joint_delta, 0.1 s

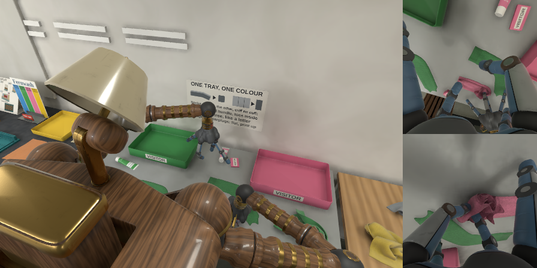R joints 78 74 -115 135 57 -71 15, 484 -262 826, 17 17 -97, 66 71 25, 5, tips 0 -9 179, 130 0 170, 0 15 180, -132 0 169. L joints 17 88 -86 86 88 -94 -131, 708 -44 1029, 0 0 -100, 94 -34 0, 62, tips 0 41 179, 146 0 158, 0 -41 179, -145 0 158. Torso joints 320. Base. Camera -244 -368 1908, 75 28 -60, 35 -94 -1

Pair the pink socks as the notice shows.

R499500499498500499500495t500515491i498500501m500476486r504500502 L500500500500500500500501t500500500i500500500m500500500r499500499 B500500500
